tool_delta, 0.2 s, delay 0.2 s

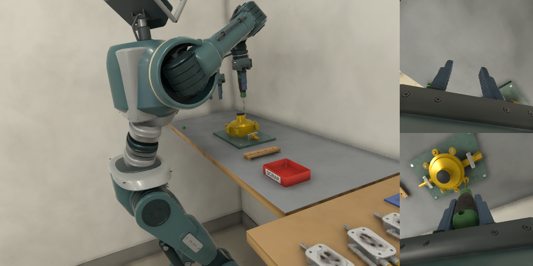R 169 170 1197, 2 100 0, -16 0 99, 32. L 56 245 1455, 0 100 0, 84 0 -54, 50. Base. Camera 380, -3 29 96, 99 11 0

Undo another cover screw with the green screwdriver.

R500500503498501392468 L500500500
